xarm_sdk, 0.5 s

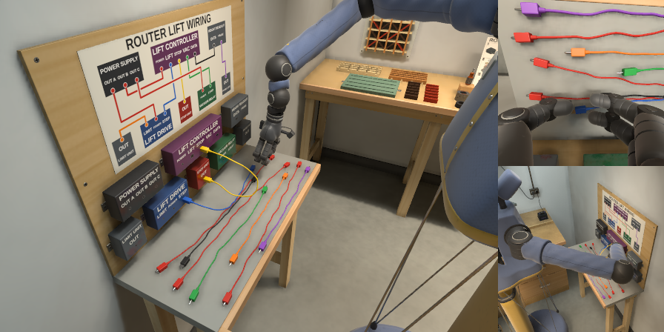R 692 -286 69, 14 3 -99, 9 100 4, 23, tips 0 -24 159, 15 23 160, -15 22 160. Base. Camera 335 681 768, 33 -74 -58, -91 -40 0
arm.set_servo_cartesian([692.3, -286.4, 68.6, 177.6, 7.7, 174.7])
arm.set_gripper_position(131)
arm.move_thumb(0.0, -23.5, 158.6)
arm.move_index(15.2, 22.5, 159.8)
arm.move_middle(-15.2, 22.3, 159.6)
base.move(0.0, 0.0, 0.0)

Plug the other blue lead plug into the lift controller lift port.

arm.set_servo_cartesian([709.5, -283.1, 61.5, 176.9, 8.4, 164.3])
arm.set_gripper_position(133)
arm.move_thumb(0.0, -23.8, 158.8)
arm.move_index(15.2, 22.8, 159.9)
arm.move_middle(-15.2, 22.6, 159.8)
